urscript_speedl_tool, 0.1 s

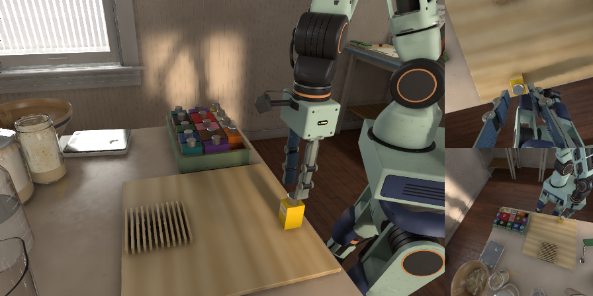R 155 359 504, 0 100 1, -27 -1 96, 41. Base. Camera 480, 1 49 87, 100 -2 0

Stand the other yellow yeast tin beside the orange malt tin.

speedl(in_tool([0.003, 0.001, 0.004, 0.00, 0.00, 0.00]), a=5)
rq_move(179)
set_base([0.000, 0.000, 0.00])
